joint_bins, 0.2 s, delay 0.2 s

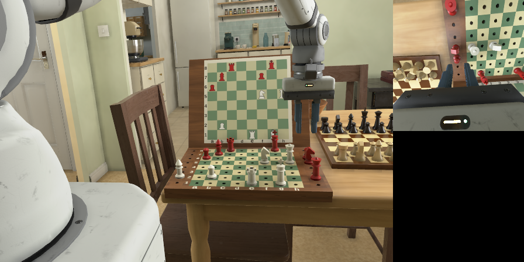R joints 30 60 67 0 54 -30, 652 -340 856, -1 0 -100, 0 100 0, 24. Torso joints 528. Base. Camera -126 -217 1075, 95 18 -27, 17 -98 -7

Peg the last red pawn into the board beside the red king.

128 128 128 128 128 128 57 128 128 128 128
